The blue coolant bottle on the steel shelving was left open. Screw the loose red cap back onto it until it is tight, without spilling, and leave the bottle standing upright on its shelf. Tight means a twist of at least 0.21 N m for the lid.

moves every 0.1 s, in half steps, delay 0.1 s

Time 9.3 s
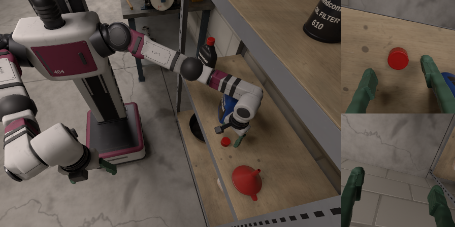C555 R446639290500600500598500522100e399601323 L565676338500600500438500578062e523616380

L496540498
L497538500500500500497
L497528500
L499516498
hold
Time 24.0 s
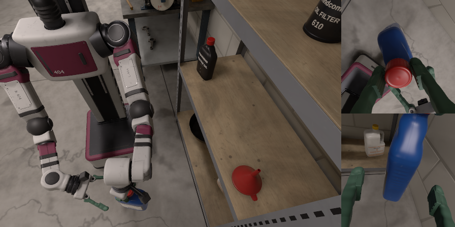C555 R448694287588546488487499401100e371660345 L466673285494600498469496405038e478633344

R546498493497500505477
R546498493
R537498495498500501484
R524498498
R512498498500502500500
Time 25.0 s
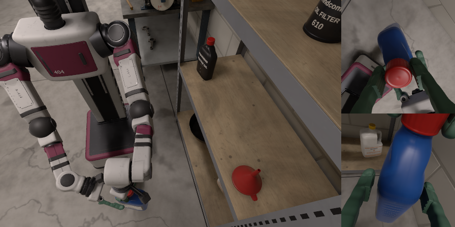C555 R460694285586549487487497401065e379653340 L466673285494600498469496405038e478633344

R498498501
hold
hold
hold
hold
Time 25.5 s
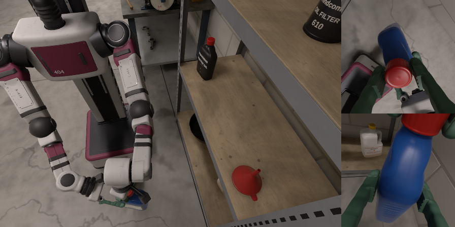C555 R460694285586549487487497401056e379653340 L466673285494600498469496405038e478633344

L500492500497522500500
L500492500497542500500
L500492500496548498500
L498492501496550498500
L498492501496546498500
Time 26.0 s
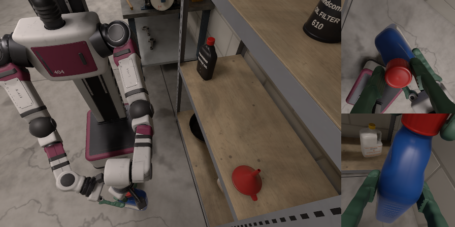C555 R460694285586549487486497401056e379653340 L466673284494600498442495419038e478633344

L498492501497538500500
L498492501497534500500
L498492501497534500500
L498492501497532500500
L498492501497526500500
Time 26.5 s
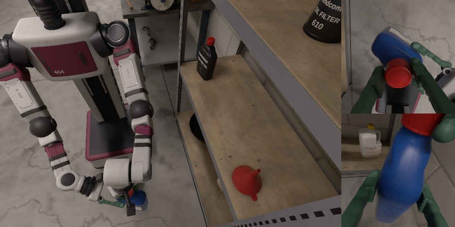C555 R460694285586548486486497401056e379654341 L466673284494600498417494445038e477632344

L498492501497516500500
hold
hold
R498498504498494501532 L500492503500504500500
L500492503500506500500
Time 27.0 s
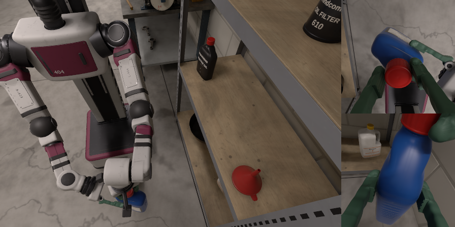C555 R460694285586548486485497401056e379654341 L466673284494600497414493449038e478633344

hold
hold
hold
hold
R500496500500500500500
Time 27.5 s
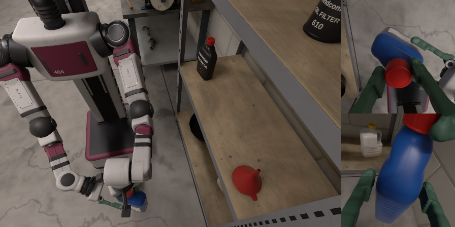C555 R460694285586549487487497401079e379653340 L466673284494600498413494452038e478633344

hold
R494498502500500500503 L500492500500498500500
R483498504
R464496506500500500510
R444496510 L500492503
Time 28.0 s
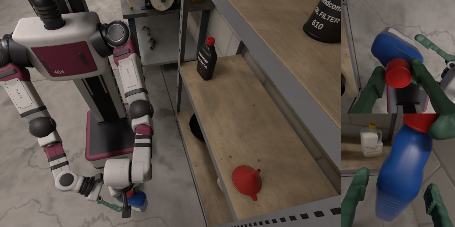C555 R456694285586549487487497401096e376656342 L466673284494600498413494451038e478632343

R444496510499500498505 L507486505498498501500
R459496507 L518478506498494501500
R477498506 L539464507498490501500
L563448505498486501500
R498498501 L576436498500480500500
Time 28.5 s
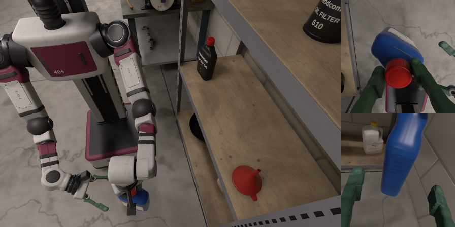C555 R446694287586548487487497401100e370661346 L473668285493600497416493446038e484629344

L580430491499476498500
L578428488499470498500
R498498501500500500500 L579426489500464497500
L577426499500460497500
L579428511500458497500
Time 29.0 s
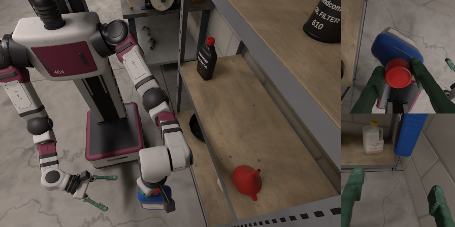C555 R446694287586549487487497401100e370661346 L495650283495600496435494424038e494610343

L580434522497456497500
L584440530496454495500
L585448534492456494500
L586456538486458493500
L586464546484462493500
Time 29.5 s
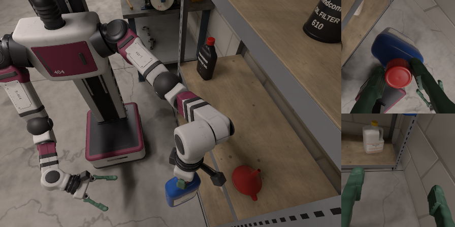C555 R446694287586549487487497401100e370661346 L519635290501600491472492404038e506603350

L583468554485464494500
L578472563489466496500
L572476573490468498500
L565482579494470499500
L560486586497472500500
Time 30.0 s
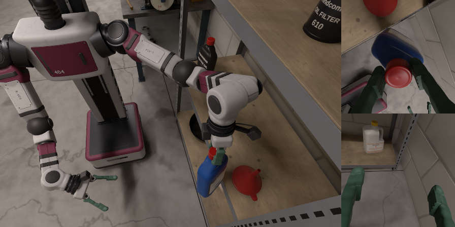C555 R446694287586549487487497401100e370661346 L541630306509598481505481402038e520604368

L555488589500474503500
L549490592503478503500
L543492594504478505500
L539494598507478505500
L533494600511480507500
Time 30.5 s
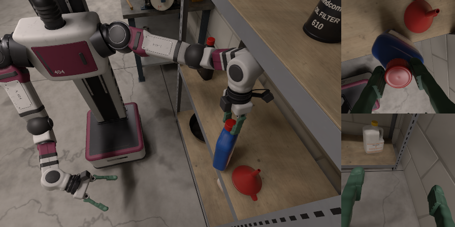C555 R446694287586549487487497401100e370661346 L556629332509599486529484406038e528602389

L530494602512480508500
L527492602510480510500
L526492601510482510500
L527492599508482506500
L533492597507482505500
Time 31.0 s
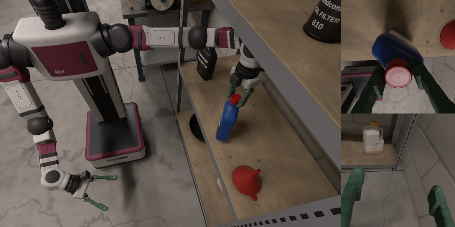C555 R446693287586549487487497401100e370661346 L566629362501600497548497413038e530594407

L532490580504484502500
L520492553503488500500
L510492528
L502492512
L498492504500498500500
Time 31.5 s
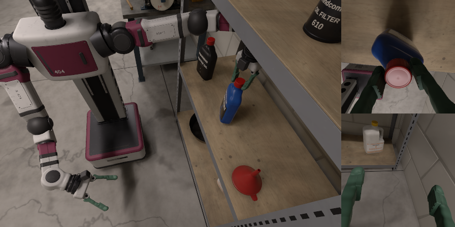C555 R446693287586549487487497401100e370661346 L572629375500600500556500417038e528589414

R498498501
hold
L496492501
hold
hold
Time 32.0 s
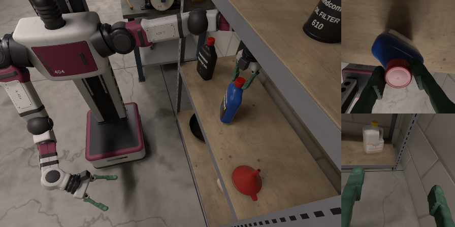C555 R446693287586549487487497401100e370661346 L572629375500600500557500418038e528589414

hold
R497500497 L493490501
hold
hold
hold
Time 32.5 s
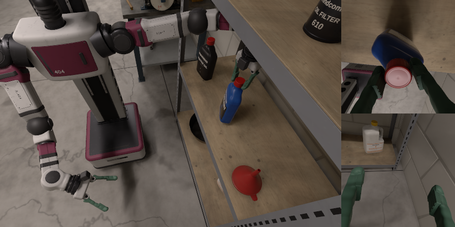C555 R446694287586549487487497401100e370661346 L571629375500600500557500418038e528588414

L497504503
L497512503
L496512501
L496508501
L496500501
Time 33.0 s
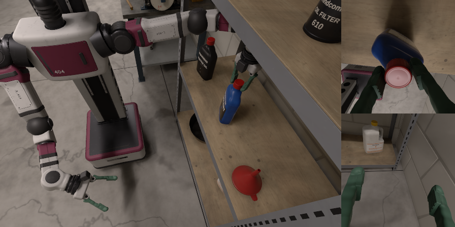C555 R446693287586549487487497401100e370660346 L571633375500600500557500418038e528589415

hold
L498498501
hold
L498494501
hold
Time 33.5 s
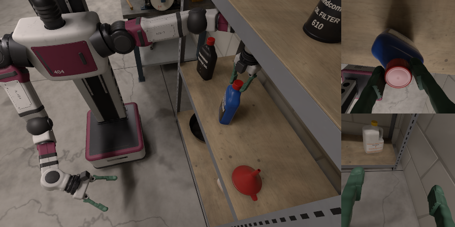C555 R446694287586549487487497401100e370661346 L571633376500600500557500418038e528589415

hold
hold
L498492501
R498498501
hold
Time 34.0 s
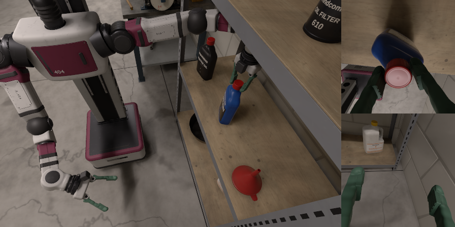C555 R446693287586549487487497401100e370661346 L571633376499600500557500418038e528589415

hold
L496492501500500500528
L496498501
hold
hold
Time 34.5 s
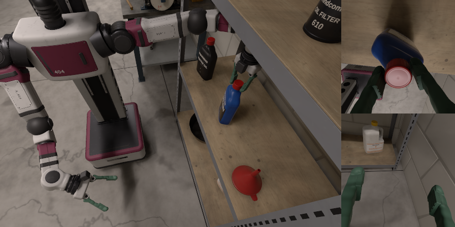C555 R446693287587548487487497401100e370661346 L571632376500600500557500418045e528589415

hold
hold
L500500500
L500500500
L500502500
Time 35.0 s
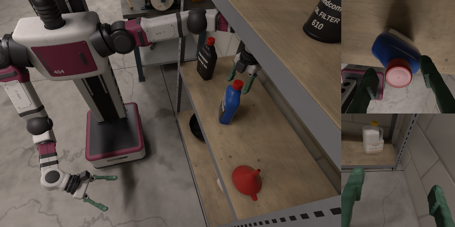C555 R446693287586549487487497401100e370661346 L571633376499600500557500418066e528589415

L500496500
L497482500
L484472490502502499500
L467470475503506500500
L458488455503512500500
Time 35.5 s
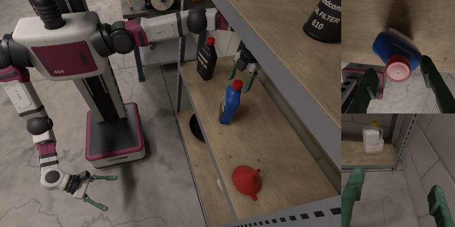C555 R446693287586549487487497401100e370661346 L568629374500600501556501417066e528588414

L455514436500522497500
L461534424498530494500
L468544417494534492500
L470544413491532492500
L467540413488530492500
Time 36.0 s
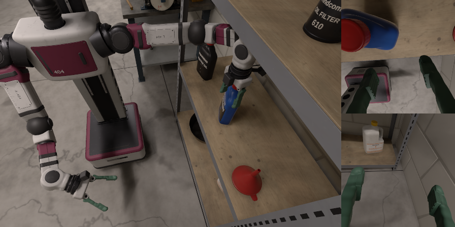C555 R446693287586549487487497401100e370661346 L558635354505600498533497406066e530601404

L465530423489522493500
L463516440492514496500
L473506460
L486502483
L493500495498500501500
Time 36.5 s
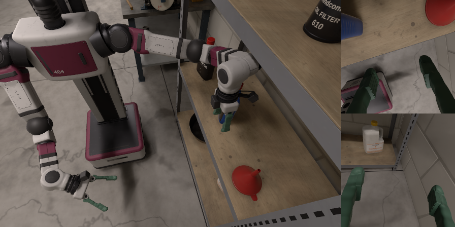C555 R446693287586549487487497401100e370661346 L549641337508599491519489402066e529608395

hold
hold
hold
hold
L503500500
L504502499
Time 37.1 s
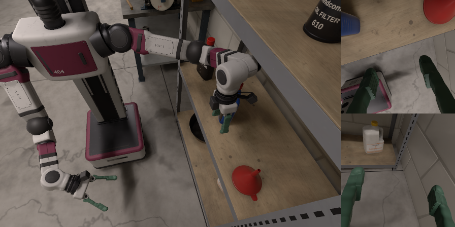C555 R446693287587549487487497401100e370661346 L549641337508599490519489402066e529608396

hold
L500500500
hold
hold
hold
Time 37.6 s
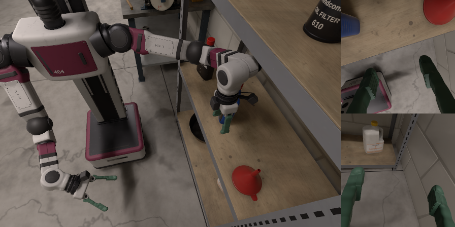C555 R446693287586549487487497401100e370661346 L550641337508599490519489402066e529609395

hold
hold
hold
hold
hold
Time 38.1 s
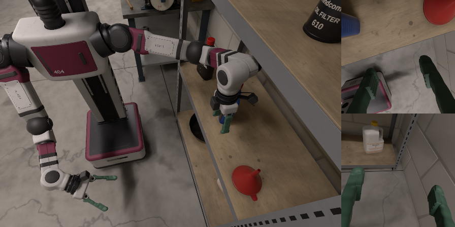C555 R446693287586549487487497401100e370661346 L550641337508599490519489402066e529609395

done
